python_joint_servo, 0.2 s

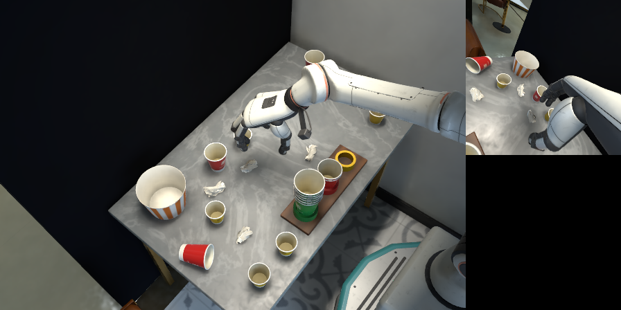R joints -2 6 102 10 48 -51, 646 93 157, 0 -1 -100, 89 45 -1, 84, tips 21 14 177, 34 119 178, 9 119 178, -14 57 94, -31 56 85. Torso joints 234. Base. Camera 178 628 1152, 42 -38 -82, -74 -67 -7
arm.servo_j([-0.030, 0.098, 1.776, 0.181, 0.829, -0.889])
arm.gripper.move(0.084)
arm.move_thumb(0.021, 0.014, 0.177)
arm.move_index(0.034, 0.119, 0.178)
arm.move_middle(0.009, 0.119, 0.178)
arm.move_ring(-0.014, 0.057, 0.094)
arm.move_little(-0.031, 0.056, 0.085)
torso.move(0.234)
base.move(0.000, 0.000, 0.000)

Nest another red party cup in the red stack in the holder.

arm.servo_j([-0.072, 0.221, 1.661, 0.173, 0.777, -0.812])
arm.move_index(0.034, 0.118, 0.178)
arm.move_little(-0.030, 0.056, 0.084)
